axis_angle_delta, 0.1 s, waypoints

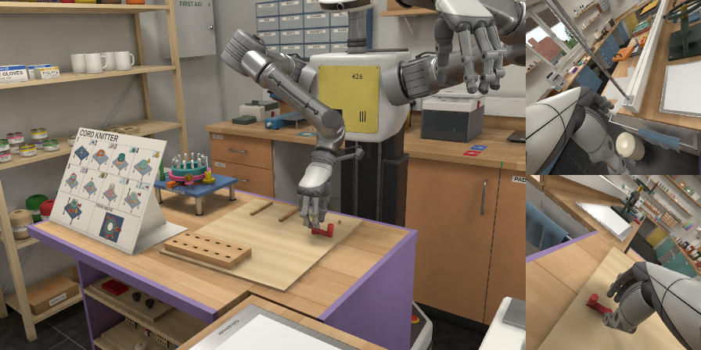R 539 119 899, 0 0 -100, 100 2 0, 28, tips 15 29 134, 26 73 135, 6 73 135, -11 43 71. L 681 465 1275, 0 0 -100, -72 -69 0, 104, tips 9 10 133, 25 -112 135, 6 -113 135, -11 -113 131. Base. Camera 1480 651 1362, -77 -57 -30, -58 81 -5

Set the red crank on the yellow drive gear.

right position: 0.0 0.1 -1.7; rotation: -0.34 0.48 -0.81 0.3; gripper: 2.8; thumb: 0.0 0.0 0.0; index: 0.0 0.0 0.0; ring: 0.0 0.0 0.0
left position: 0.0 0.0 0.0
base: 0.0 0.0 0.0
